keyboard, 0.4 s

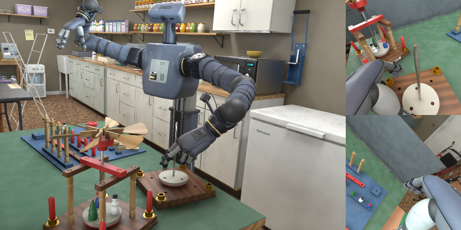R -460 54 1428, 0 100 0, -66 0 -75, 96, tips 15 -12 123, 21 106 124, 4 106 125, -13 107 122, -28 104 102. L 41 355 853, -25 90 35, 81 0 58, 96, tips 15 12 123, 24 -105 124, 6 -106 125, -10 -40 66, -21 -39 60. Base. Camera 466, 1 24 97, 100 -5 0

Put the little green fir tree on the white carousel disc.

L> a31 r71 w18 k2 l1 x11 thumb 0 -8 1 index 0 8 1 middle 0 8 0 little 0 -1 0
